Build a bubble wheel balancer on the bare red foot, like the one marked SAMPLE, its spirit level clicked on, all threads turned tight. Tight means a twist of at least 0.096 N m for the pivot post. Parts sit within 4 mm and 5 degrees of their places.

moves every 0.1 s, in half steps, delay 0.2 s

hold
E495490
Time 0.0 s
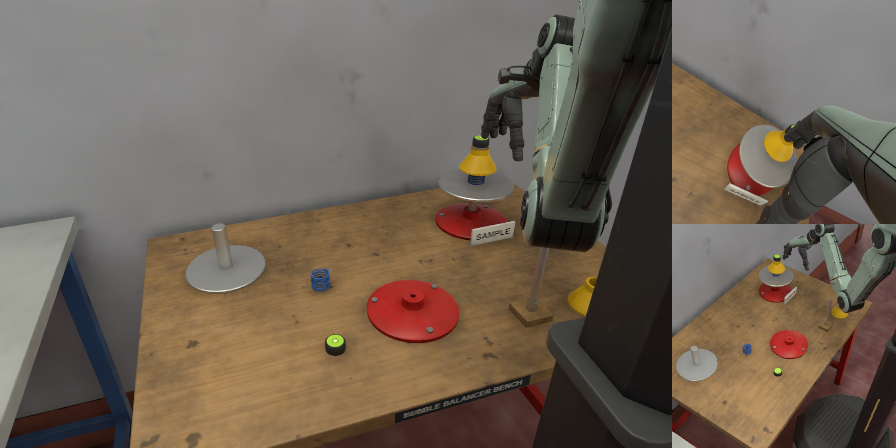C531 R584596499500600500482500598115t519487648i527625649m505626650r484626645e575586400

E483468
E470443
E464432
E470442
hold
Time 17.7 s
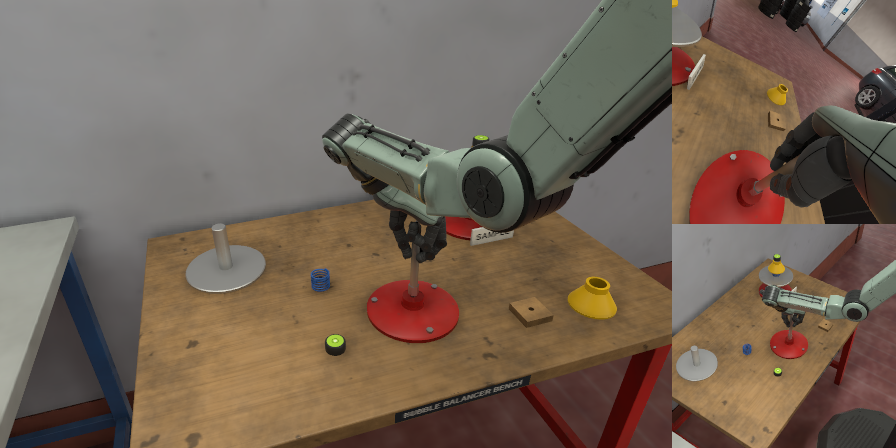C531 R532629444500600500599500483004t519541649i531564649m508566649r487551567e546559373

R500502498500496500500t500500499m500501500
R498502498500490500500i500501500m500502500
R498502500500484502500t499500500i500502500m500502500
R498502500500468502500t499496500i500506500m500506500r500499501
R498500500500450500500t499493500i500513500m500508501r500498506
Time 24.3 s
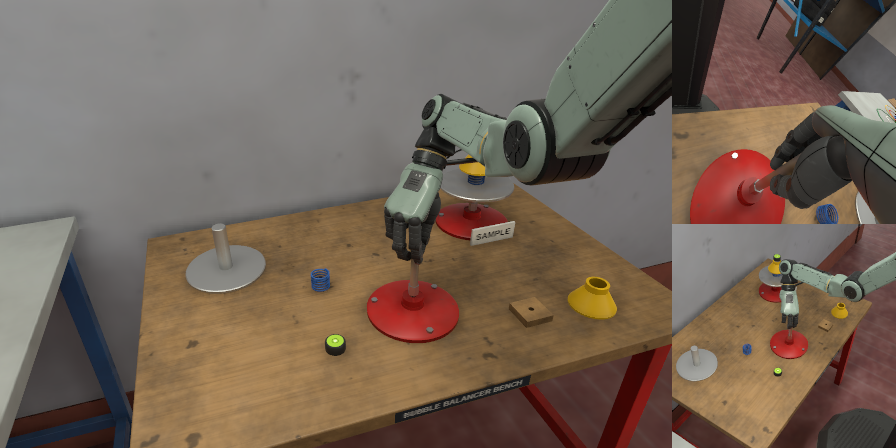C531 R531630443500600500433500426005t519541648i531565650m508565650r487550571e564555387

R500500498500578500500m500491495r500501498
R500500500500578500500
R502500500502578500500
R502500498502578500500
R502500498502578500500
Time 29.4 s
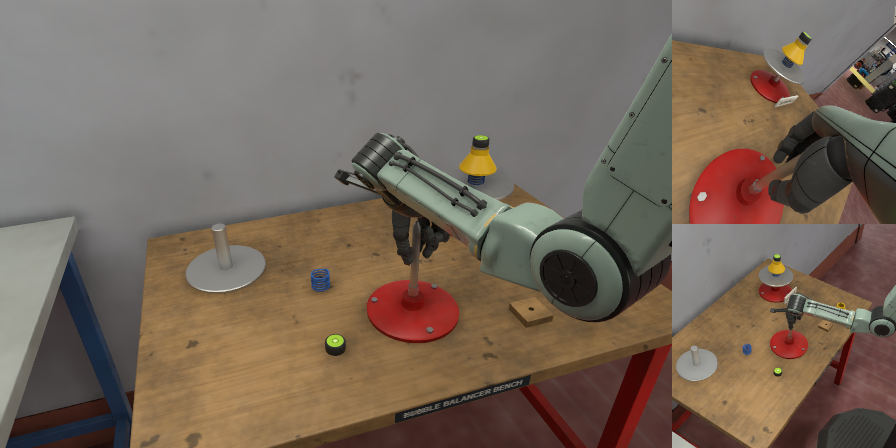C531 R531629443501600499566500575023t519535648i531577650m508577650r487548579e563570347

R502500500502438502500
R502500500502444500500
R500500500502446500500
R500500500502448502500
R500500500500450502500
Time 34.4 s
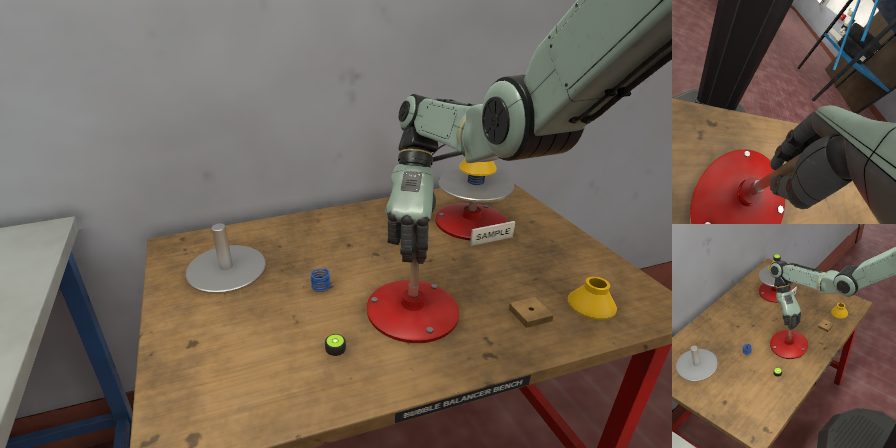C531 R531630443500600500465500406006t519541648i531565650m508566649r487549573e557548395

R500500500502578502500t502515496m500492497r500501497
R500500500500578502500t502516495i498492496m499492496r500501497
R500500498500578500500i498492497
R500500498502576500500r500502498
R500500500502576500500
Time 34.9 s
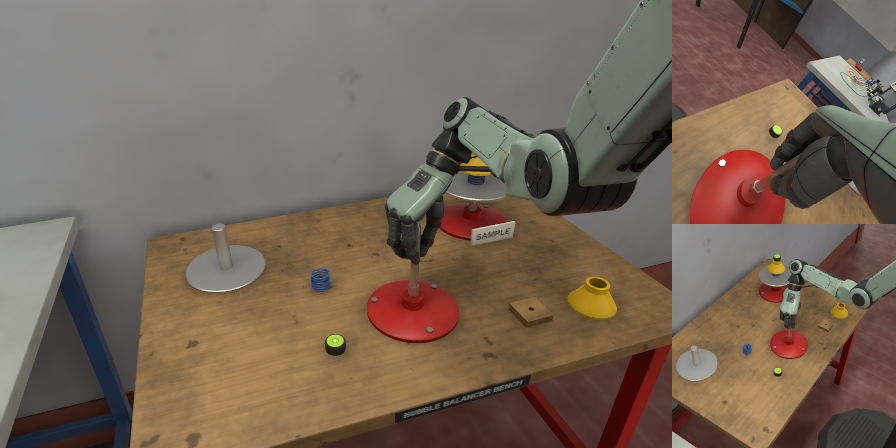C531 R531630443500600500411500454005t519541648i531565649m508566650r487550569e567559380

R500500498502578500500
R500500498502578500500
R500500500502578500500
R500500498502574500500
R500498498502568500500
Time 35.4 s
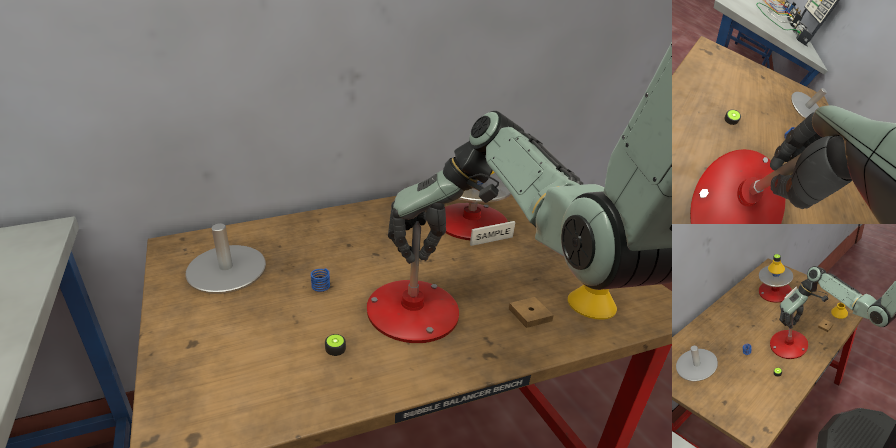C531 R531630443500600500404500527005t519541648i531565650m508565649r487552567e571569357

R500500498502564498500
R500500498502560498500
R500498498500556498500
R500498500500552498500
R500498500502550498500
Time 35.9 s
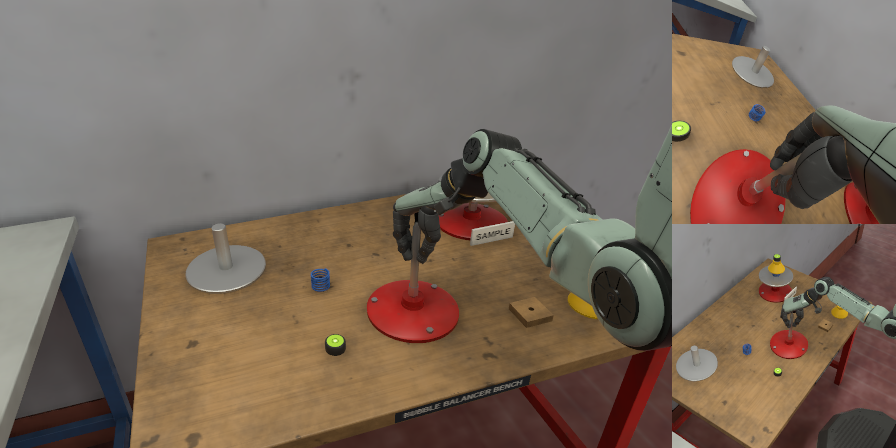C531 R531630443500600500438500578005t519541648i531565650m508566649r487552567e572572340

R500498498502550498500
R500498498500550500500
R500498500500550500500
R500498500500552498500
R500498498500552498500
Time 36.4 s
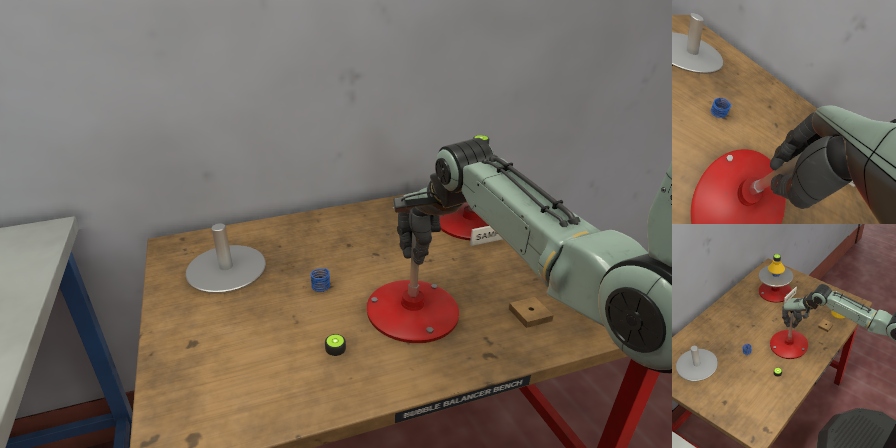C531 R531630443500600500482500598005t519542648i531565650m508566649r487552567e573572334

R500498498500556498500
R500498500500558500500
R500498500498562500500
R500498500498566500500
R500498500498570498500
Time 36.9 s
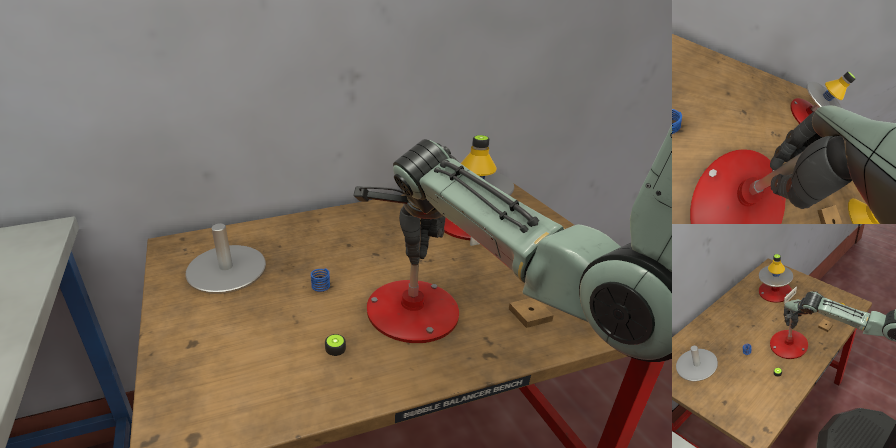C531 R531630443500600500529500596004t519542648i531565650m508566649r487552567e570572338

R500498498498574498500
R500498500500576500500
R500498500500578500500
R500498498498578500500
R500498500498578500500
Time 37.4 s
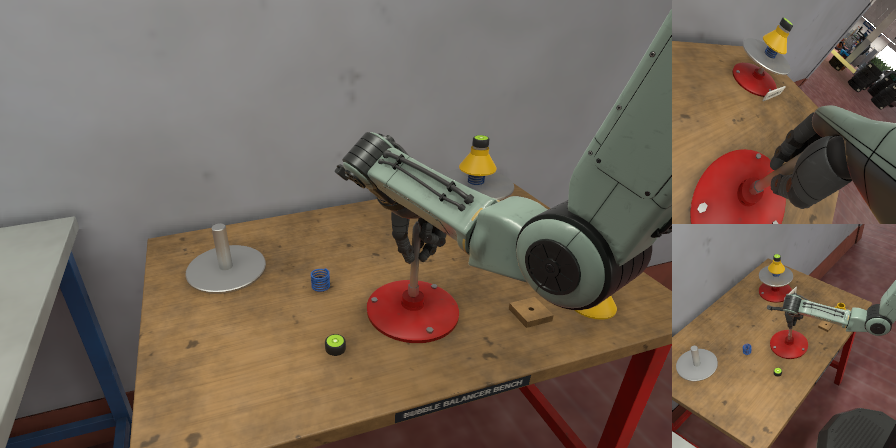C531 R531630443500600501587500550004t519542648i531565650m508566649r487552567e559569352

R500498500498572500500
R500498498498556500500
R500498498498538502500
R500498500498518502500
Rt502514496m500493497
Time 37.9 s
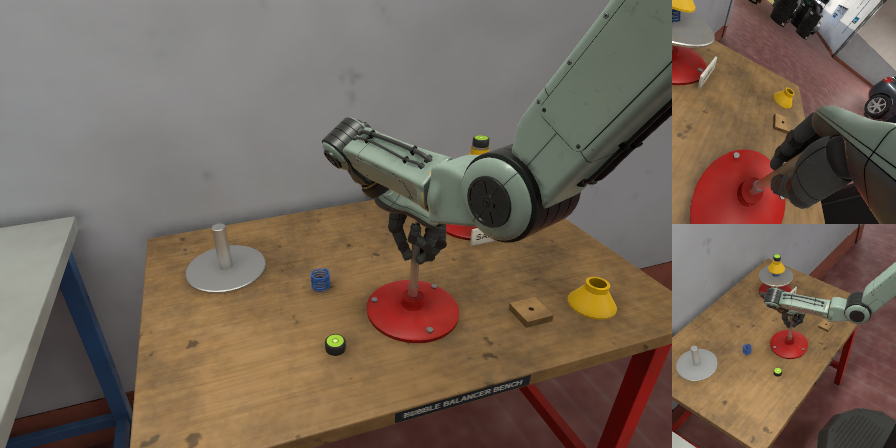C531 R531630443500600500599500488004t519542648i531565650m508565649r487552567e547560370

Rt502512496i497493497m500494497
R500498498t502511496
Rt501507498i499496498m500496498
Rt500501500i501499500m500499500
R500498498500498500500t499500500i501500500m500501500
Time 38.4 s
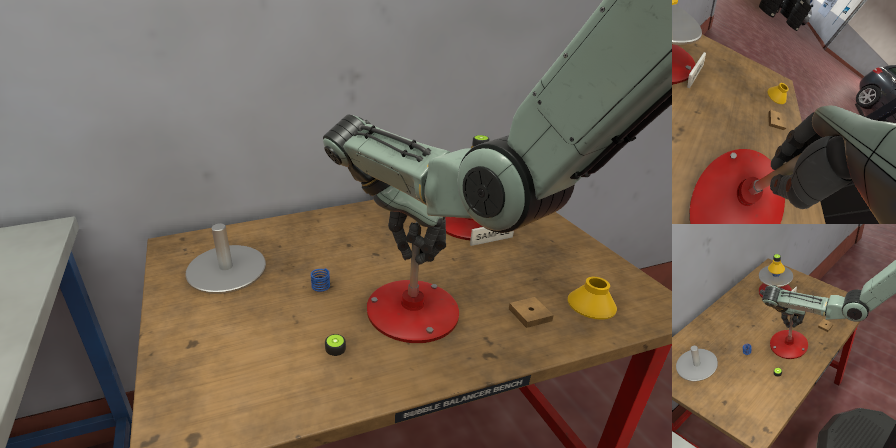C531 R531630443500600499599500484005t519541648i530565650m508565649r487552567e546559373

hold
R500498500500496500500t499500500i500501500m500501500
R500498500500492500500t500499500m500502500
R500500500500482500500t500496500i499504500m500505500
R500500500500464500500t500492500i501512500m500512500r500498505
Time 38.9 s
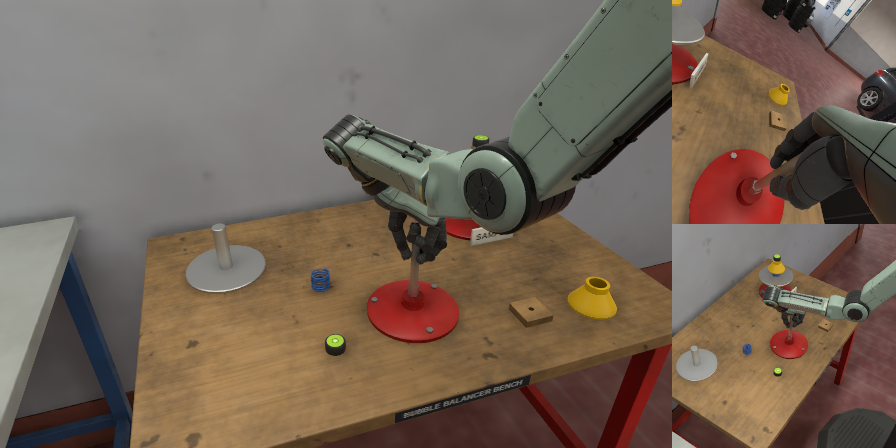C531 R531629443500600499599500486009t519539649i532567650m508567650r487552567e547559373

R500500498500446500500t500494500i499511499r500498506
R500500498502434500500t500498500i499506500m500505500r500499506
R500500500502428500500t500502500r500499507
R500500500502426500500i500499500r500499506
R500500500502424500500
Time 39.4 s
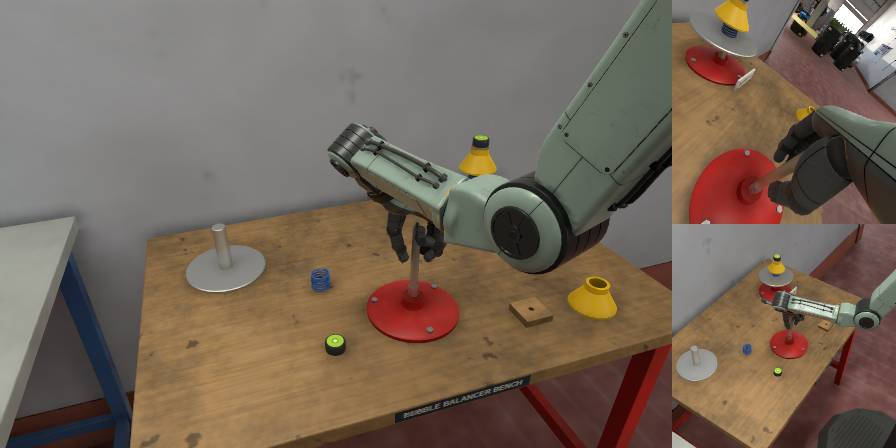C531 R531629443500600499595500531026t519533649i531578650m508578650r487550574e552565362

R502500498502424500500r500499502
R500500498502426502500
R500502500502428502500
R502500500502432500500
R500500500502438500500
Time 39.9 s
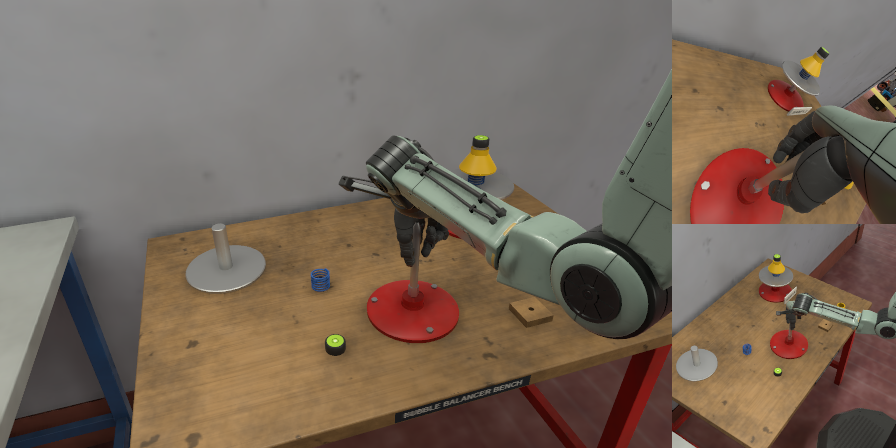C531 R531629443501600499551501586024t519535649i531577650m508578650r487548579e565571345

R500500500502442502500
R500500500500446502500
R500500500502448502500
R500500500502450502500
R502500500500450502500
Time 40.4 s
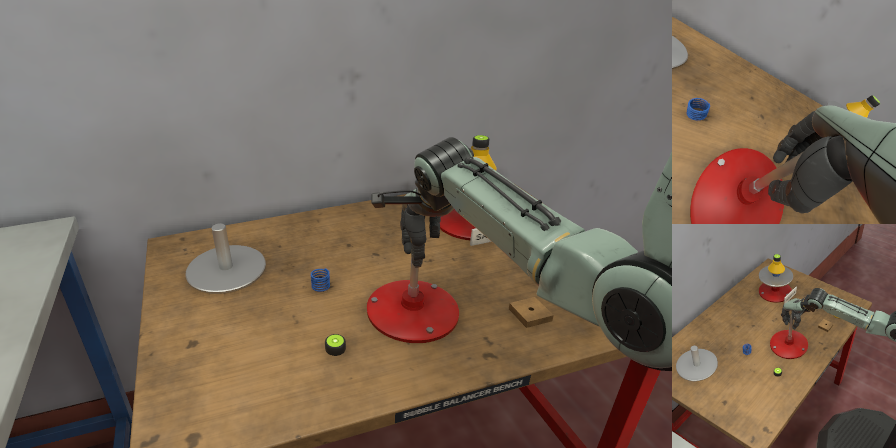C531 R531629443501600500496501600024t519535649i531577650m508578650r487548580e572572336

R502500502500450502500
R500500502500450500500
R500500500500450500500
R500500500500448502500
R502500500500446502500
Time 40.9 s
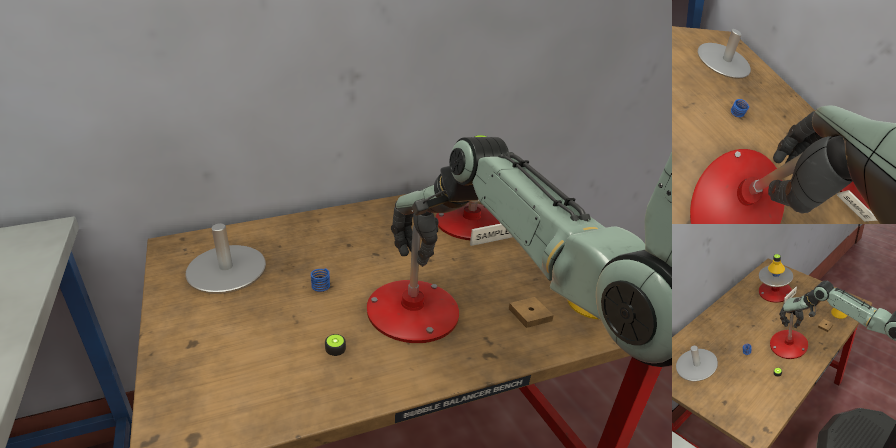C531 R531629443501600500450500587024t519535649i531577650m508578650r487548580e573572336

R502500500500442500500
R500502500498438500500
R500500502498432500500
R502500502498428500500
R502500500498426500500
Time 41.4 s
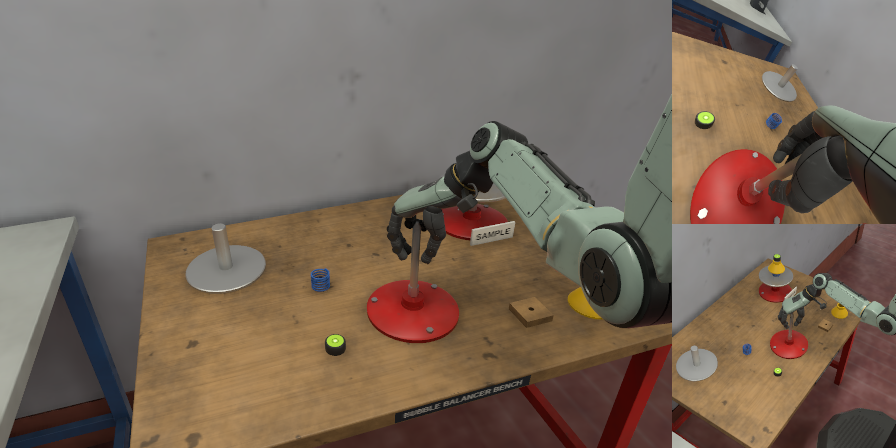C531 R531630443500600501412500547024t519535649i531577650m508578650r487548580e572571346

R500500500498424500500
R500500500498424500500
R500500500498426500500
R500498500498426498500
R500498500498424498500
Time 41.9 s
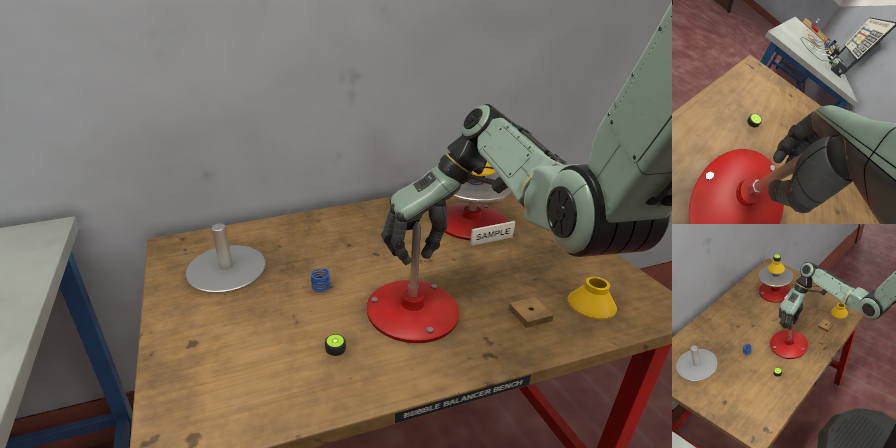C531 R531630443499600501403500477024t519535649i531577650m508578650r487548580e570565367

R500500498498424498500
R500500498498424498500
R500498500498424498500
R500498500498424498500
R500498500498432498500
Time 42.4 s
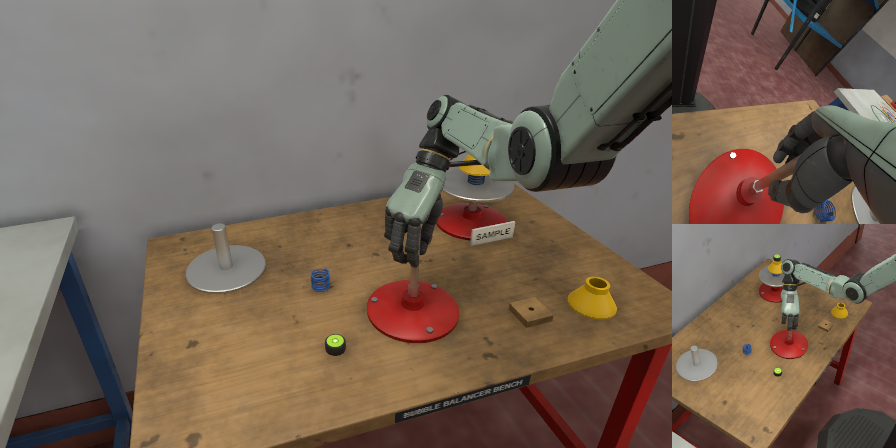C531 R531630443498600501442500419024t519535649i531577650m508578650r487548580e564555387

R500498500499446496500
R500498498501462496500
R500500498500482498500
hold
hold
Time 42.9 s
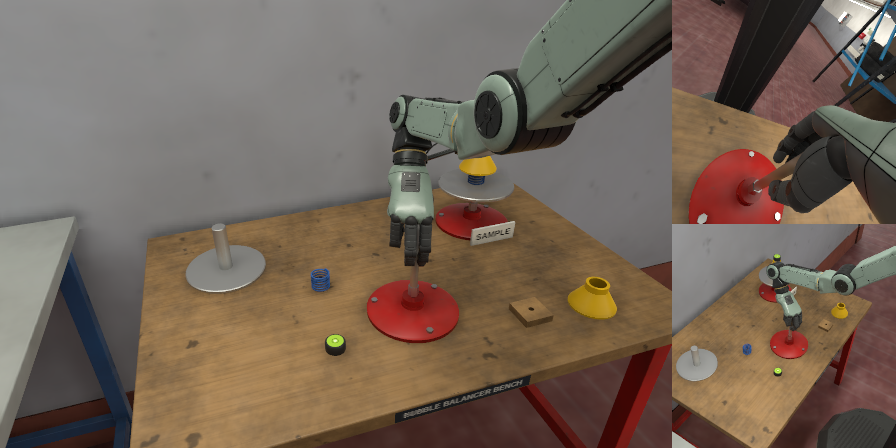C531 R531629443499600500489500401024t519535649i531577650m508578650r487548580e555546396

hold
Rt501503500i500498500m500497500
Rt501505500i500496500m500496500
Ri500496500m500496500
Rt500504500i500496500m500496500
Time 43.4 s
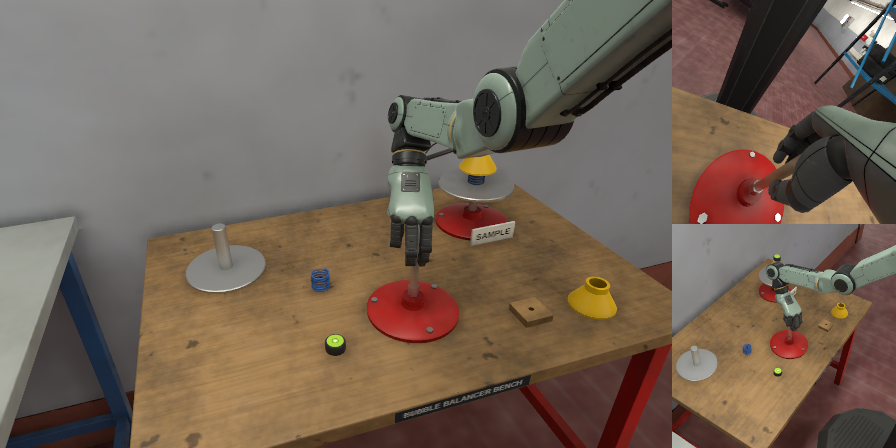C531 R531629443499600500489500401021t519536649i531576650m508576650r487548580e554546397

Rt500499500i500496500m500496500
Ri500496500m500496500
Rt500499500i500495500m500495500
Ri500495500m500495500
Ri500495500m500495500
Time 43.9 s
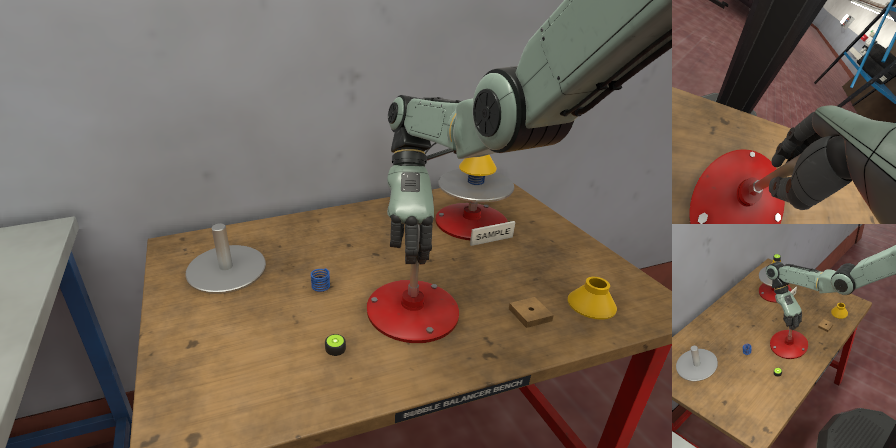C531 R531629443499600500489500401012t520538649i531569650m508570650r487548580e554545397

Ri500495500m501500500
Rt500506499i499498499m500498499
Rt501510497i498497498m500496497r500500497
Rt501513496i498496497m499494497r500500496
Ri499495498
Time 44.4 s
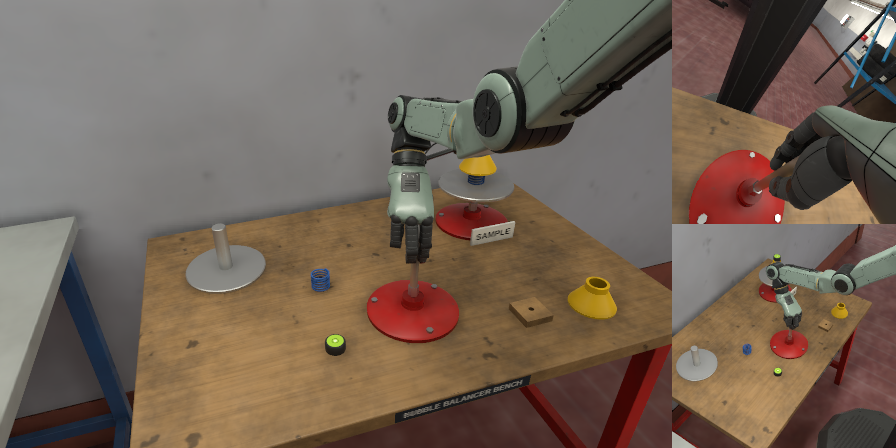C531 R531629443499600500489500401008t519539649i531565650m508567650r487548579e554546396

R500498500500506500500i499494498m499494498r500500496
R500498500500522500500t501511497
R500498500500542500500r500500497
R500500500500560500500r500501497
R500500500500572500500t501512497i498493498m500494497r500501497
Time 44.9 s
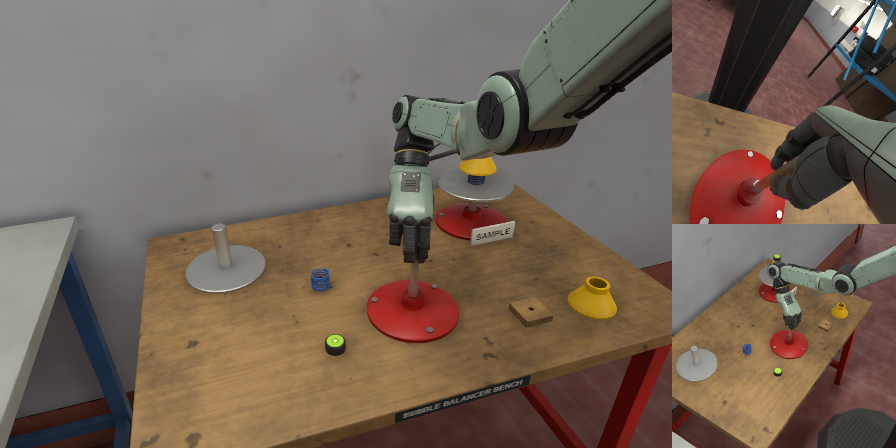C531 R531630443500600500477500403006t519541648i531565650m508566650r487548573e555546396

R500500500502578500500t501513496i498492497r500501497
R500500498502578502500t501515495m500492496
R500500498502576502500t501516495i498491496r500501498
R500500500500576500500t502516495r500502499
R500500500500578500500i498492497r500502499
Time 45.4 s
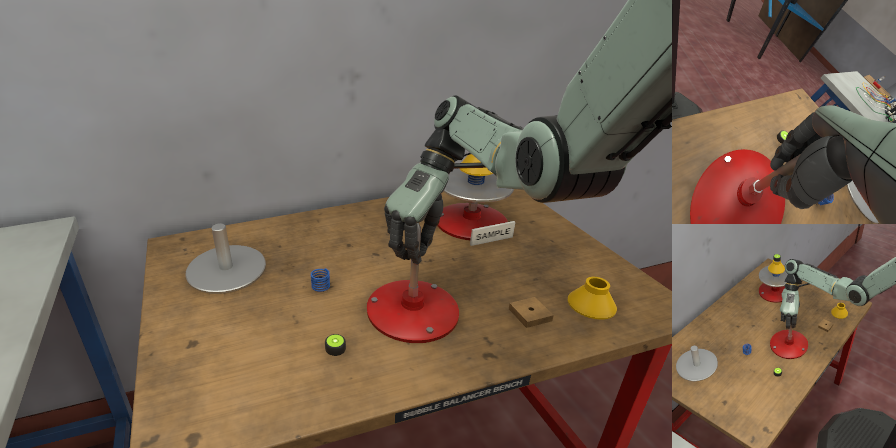C531 R531630443500600500420500440005t519541648i531565650m508566650r487550569e565557384

R500498498502578500500
R500498498502578500500
R500500498502578500500
R500500498502576500500
R500500498502574500500
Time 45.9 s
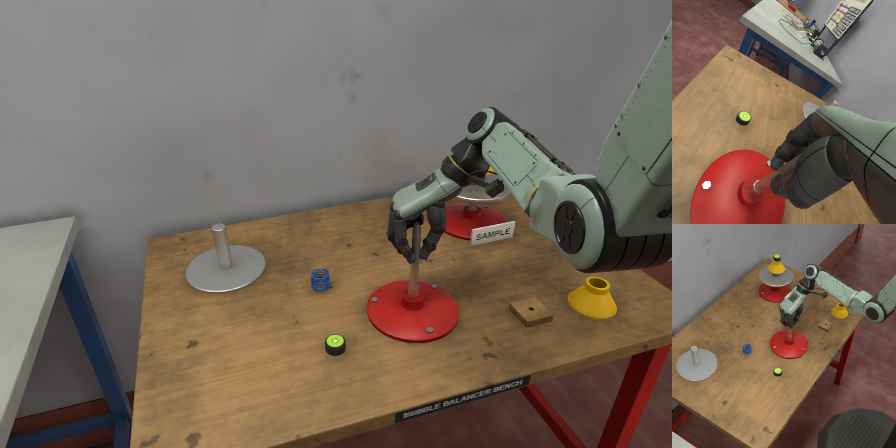C531 R531630443500600500401500511005t519541648i531565650m508566650r487552568e571567362

R500498498500570500500
R500498498500564498500
R500500498502560498500
R500498498502556498500
R500498498500552498500
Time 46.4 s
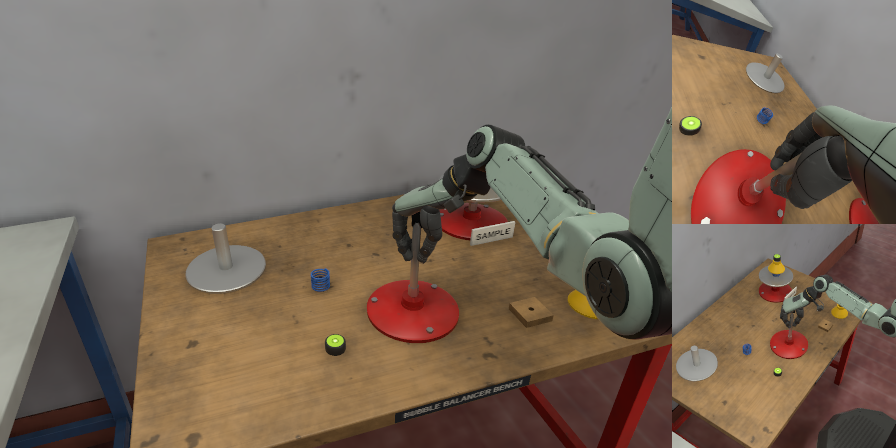C531 R531630443500600499429500570005t519541648i531565650m508566650r487552568e572572343

R500498500500550498500
R500498498502550498500
R500498498502550498500
R500498500500550500500
R500498500500552500500
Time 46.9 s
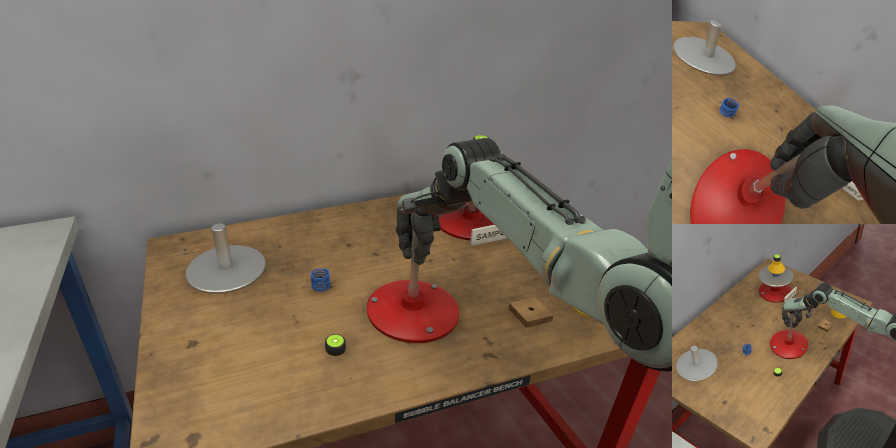C531 R531630443500600500471500596005t519542648i531565650m508566650r487552568e573572335

R500498498500552498500
R500498498498554498500
R500498500498558500500
R500498498500562500500
R500498498500566498500
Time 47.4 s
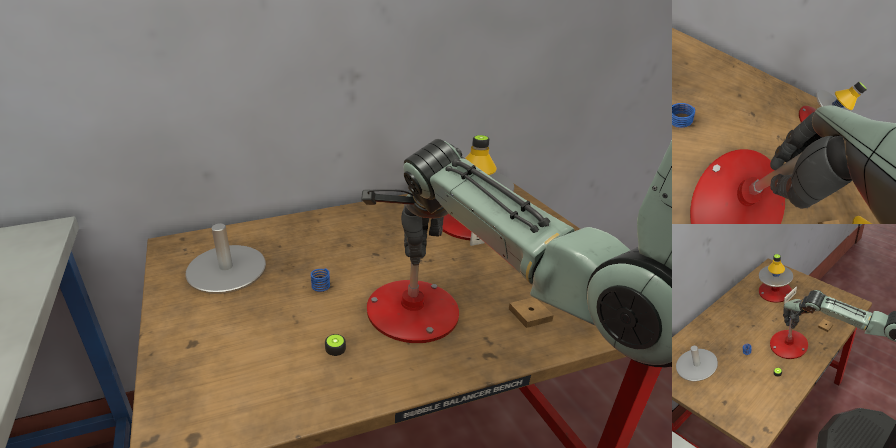C531 R531630443500600500522500598005t519542648i531565650m508566650r487552568e571572336

R500498500498570498500
R500498500498574500500
R500498500498576500500
R500498500498578500500
R500498498498578500500
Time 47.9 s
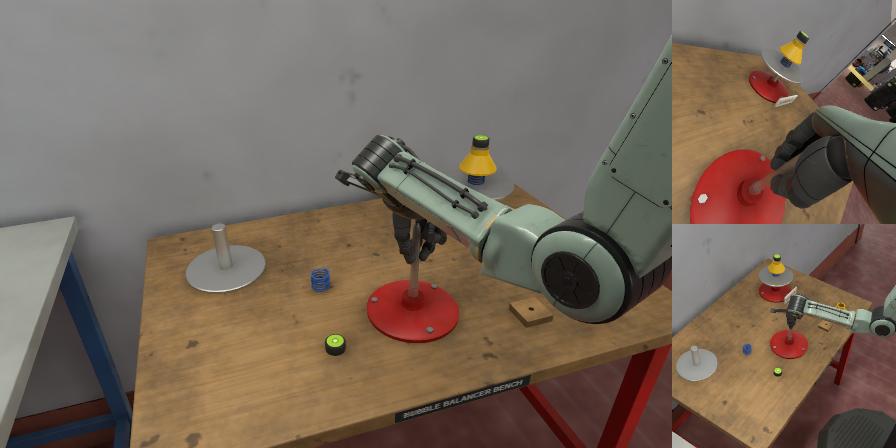C531 R531630443500600500578500563005t519542648i531565650m508566650r487552568e562570349

R500498500498576500500
R500498500498572500500
R500498498498558500500
R500498498500540500500
R500496498500520502500
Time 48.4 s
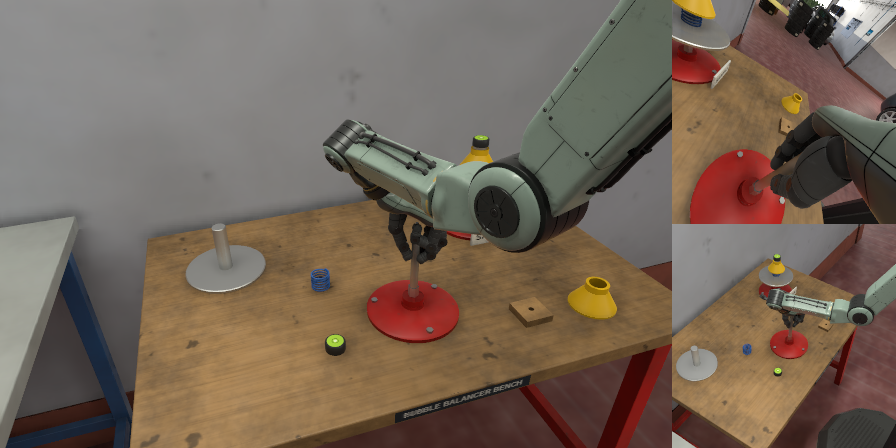C531 R531630443500600500600500497005t519542648i531565650m508566650r487552568e549562368

Rt501514496i498492497
hold
Rt501515495m499491496
Rt501510497i499495498m499494497
Rt500502499i500499499m500499499
R500498498500498500500t500499500i500501500m500501500
hold
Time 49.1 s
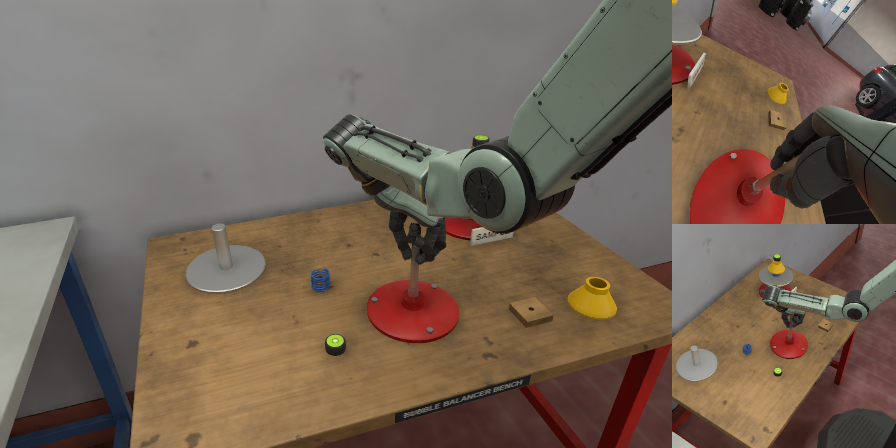C531 R531630443500600500599500483006t519541648i531565650m508566650r487552568e547559373

R500498500500496500500t500499500i499501500m500501500
R500498500500492500500m500502500
R498500500500482500500t500497500i500504500m501505500
R498500500500464500500t500493500i500511500m500510500r500498504
R500500498500448500500t500495500i500512499r500499506
R502500498502436500500t500498500i500506500m500505500r500499506
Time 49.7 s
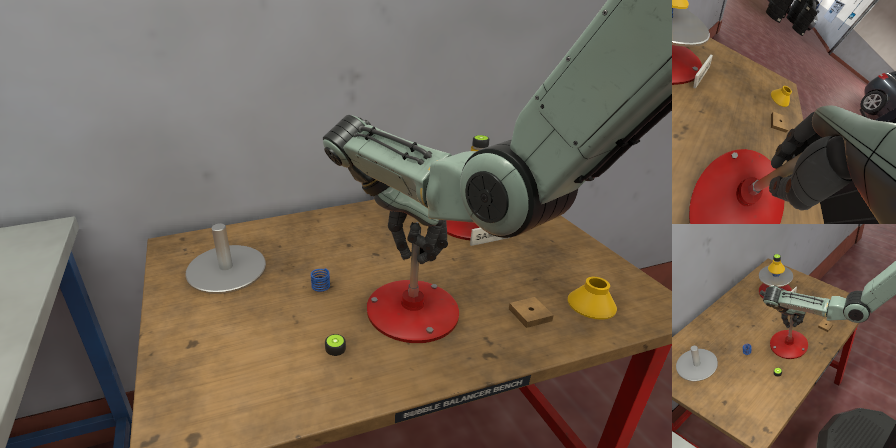C531 R531630443500600499600500491012t519538649i531569650m508569650r487552568e547560371

R502500500502428500500t500501500r500499506
R500500500500424500500t500502500i500498500r500498505
R500500500500424500500r500499504
R500500500502424500500
R500500500502426502500
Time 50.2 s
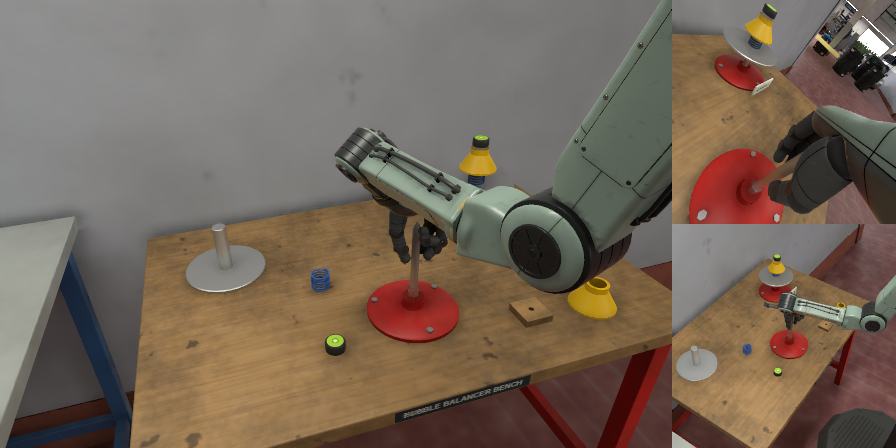C531 R531629443500600499587500550024t519534649i531578650m508577650r487549577e557568355

R500500498502428502500r500500501
R502500500502432502500
R500502500502438502500
R500500500502442502500
R500500500502444502500
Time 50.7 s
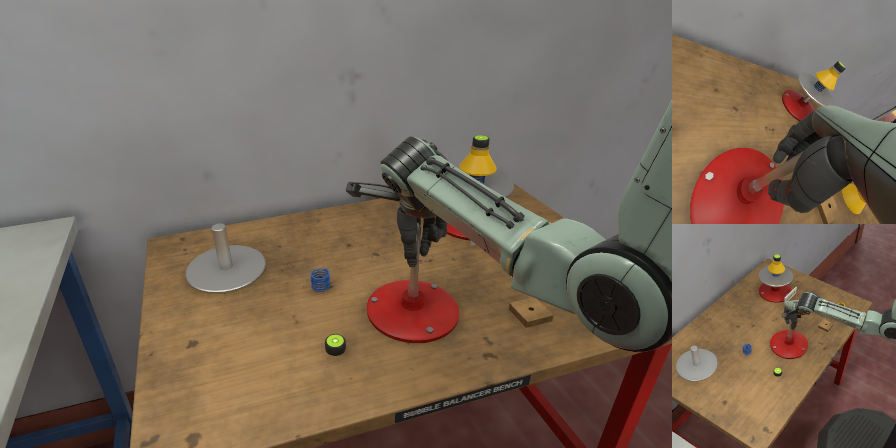C531 R531629443501600499535501594023t519535649i531577650m508577650r487549580e569572340

R500500500502448502500
R502500500502450500500
R502500502502450500500
R500500500500450502500
R500500500500450502500
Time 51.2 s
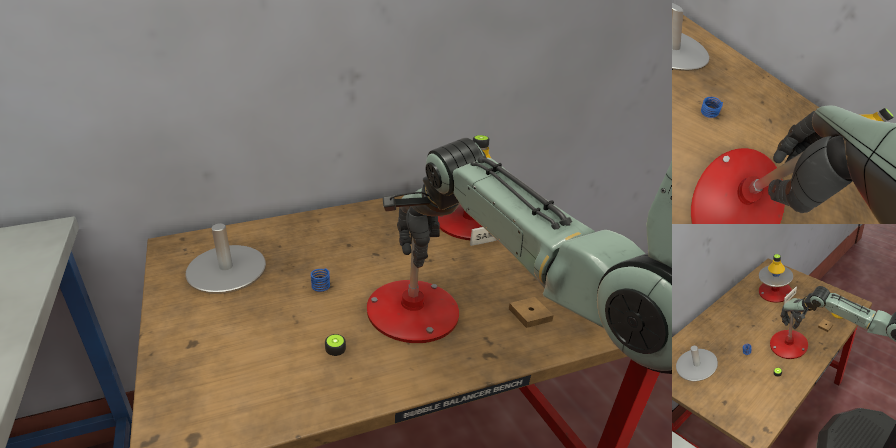C531 R531629443501600500483500598023t519535649i531577650m508577650r487549580e573572334

R500500502500450502500
R500500500500448500500
R502500500500446500500
R502500500500442500500
R500500500498438500500
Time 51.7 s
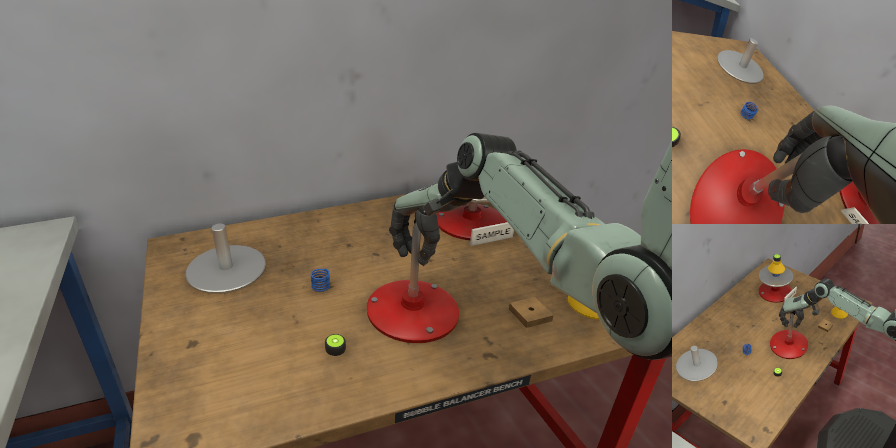C531 R531629443501600501438500579023t519535649i531577650m508577650r487549580e573572338

R500500500498434500500
R500500502498428500500
R500500502498426500500
R502500500498426500500
R502500500498424500500
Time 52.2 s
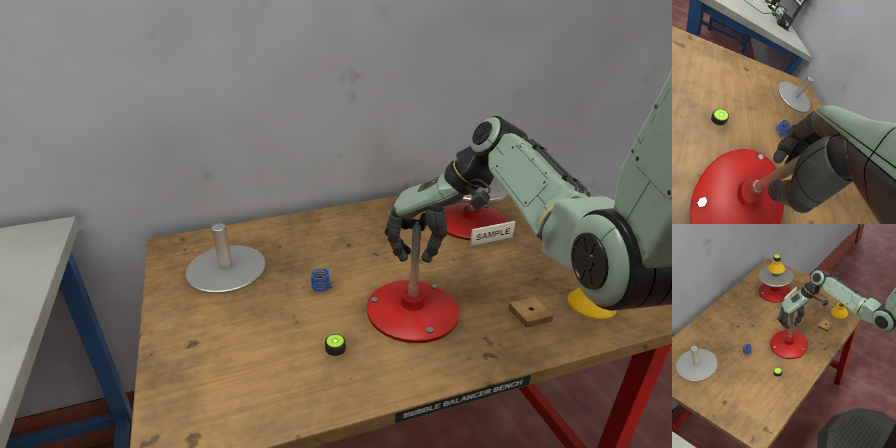C531 R531630443500600501404500529023t519535649i531577650m508577650r487549580e572570353

R500500500498424500500
R500500500498424500500
R500498500498424498500
R500498500498424498500
R500500500498424498500
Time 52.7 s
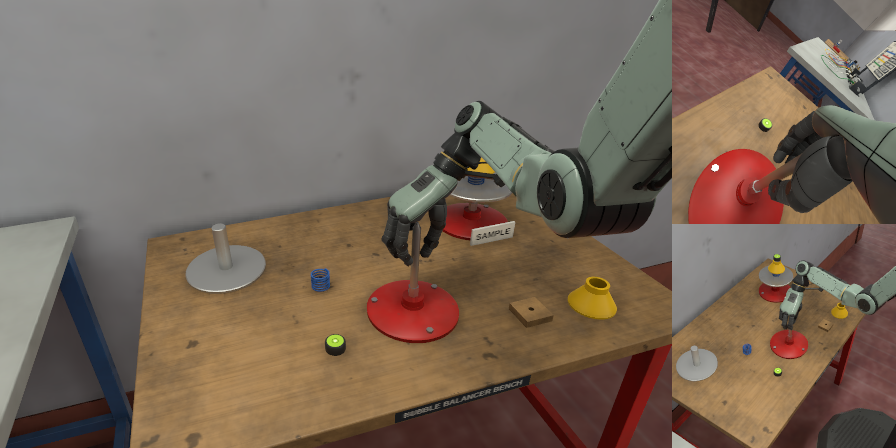C531 R531630443499600502409500458023t519535649i531577650m508577650r487549580e569562375

R500500498499424496500
R500498498499426496500
R500498500498430498500
R500498500498444498500
R500498498499462496500
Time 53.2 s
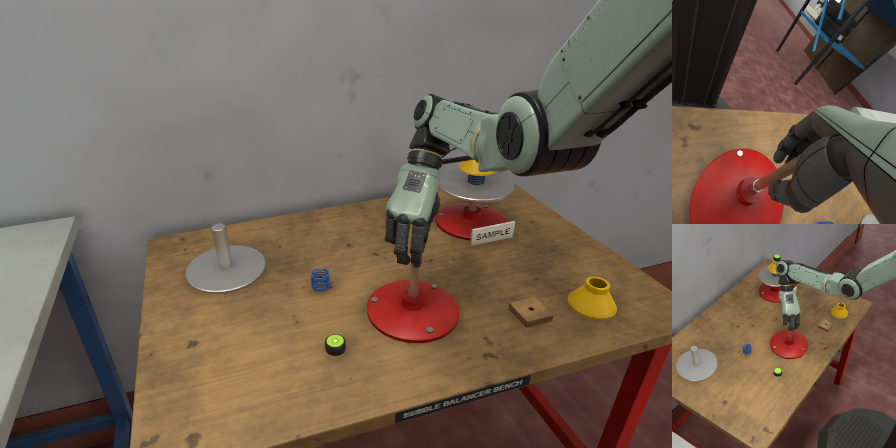C531 R531630443498600501459500409023t519535649i531577650m508577650r487549580e560550392

R500500498500480498500
R500500500500494498500
hold
hold
Rt500502500i500498500m500497500
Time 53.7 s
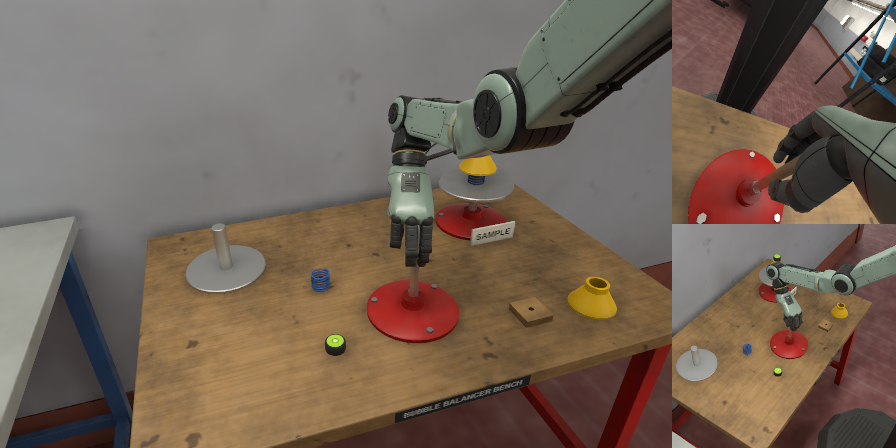C531 R531630443499600500489500401023t519535649i531577650m508577650r487549580e554546397

Rt500505500i500496500m500495500
Rm500495500
Rt500504500i500496500m500495500
Rt500499500i500496500m500495500
Rt500499500i500496500m500495500
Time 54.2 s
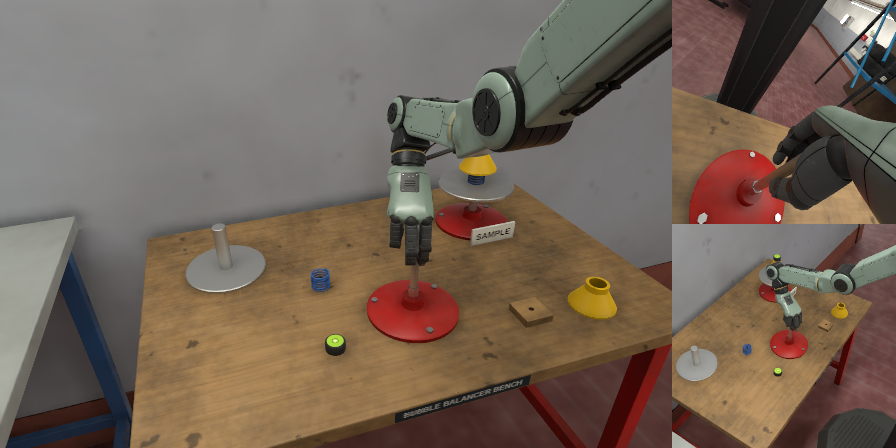C531 R531630443500600500489500401015t519539649i531574650m508573650r487549580e554545397

Ri500496500m500495500
Ri500496500m500495500
Ri500496500m500500499
Ri500495500m500501499
Ri500495500
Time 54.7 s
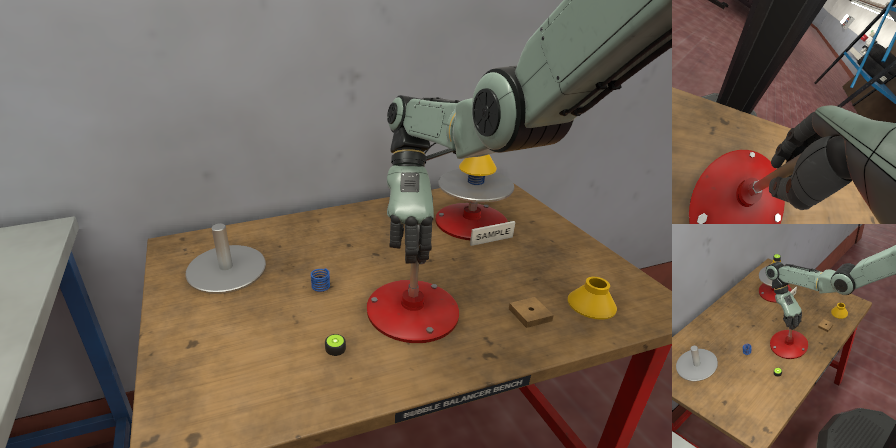C531 R531629443500600500489500401010t519538649i531568650m508566650r487549580e554545397

Rt501507498i499498499m500496499r500500499
Rt501512497i498497498m499493498r500500496
Rt501513497i498496498
R500498500500506500500t501512497i498495498m499494498r500500496
R500498500500520500500r500500497
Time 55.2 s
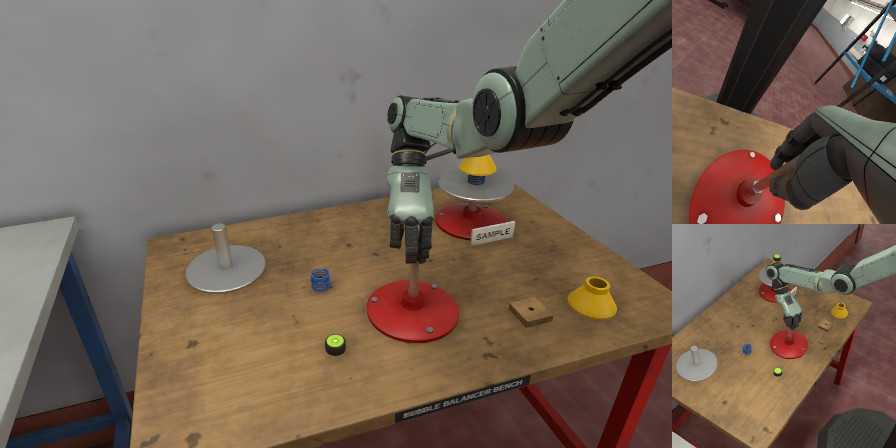C531 R531630443500600500489500401007t519540648i531565650m508566650r487549578e554545397

R500500500500538500500m500494497r500500497
R500500500500560500500r500501497
R500500500502572500500t501512496i499493497r500501497
R500500500502576502500t501514496m500493497r500501497
R502500500500578502500t501515495i499492497m499492496r500501497
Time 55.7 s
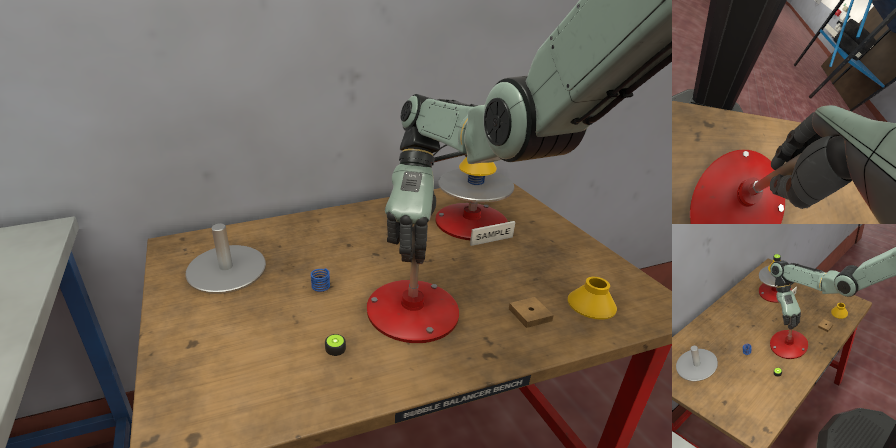C531 R531630443500600500461500408006t519541648i530566650m508565650r487549572e559549394

R502498500500578502500t501516495m499491496r500501497
R500498498502578500500r500501498
R500500498502578500500
R500498498502576500500
R500498498500578500500
